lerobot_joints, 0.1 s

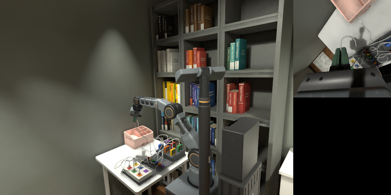R joints -2 30 60 1 67 38, 660 25 329, 40 3 -92, -54 -81 -25, 3. Torso joints 400. Base. Camera -434 832 762, 74 -65 -18, -67 -74 -6
{"j1.pos": -2.2, "j2.pos": 30.3, "j3.pos": 59.7, "j4.pos": 0.6, "j5.pos": 66.6, "j6.pos": 38.1, "grip.pos": 3, "t1.pos": 399.9, "forward.pos": 0.0, "left.pos": 0.0, "turn_left.pos": 0.0}

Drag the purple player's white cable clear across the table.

{"j1.pos": -0.3, "j2.pos": 33.1, "j3.pos": 59.4, "j4.pos": 0.2, "j5.pos": 69.2, "j6.pos": 36.3, "grip.pos": 3, "t1.pos": 399.9, "forward.pos": -0.2, "left.pos": 0.0, "turn_left.pos": 0.0}
